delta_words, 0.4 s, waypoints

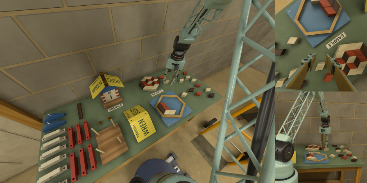R 282 592 609, 0 100 -1, -96 0 27, 46. Base. Camera 671, 0 77 64, 100 0 0

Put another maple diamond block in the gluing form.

R right 19 down 12 away 71 tipaway 1 cw 15 tipright 1 B500500500
